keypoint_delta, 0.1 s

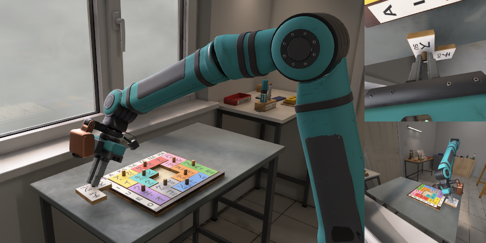R -244 466 877, -33 86 -39, 76 0 -65, 11. Camera 534, 0 31 95, 100 -1 0

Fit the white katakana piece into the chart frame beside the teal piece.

R520479500494498511473498520
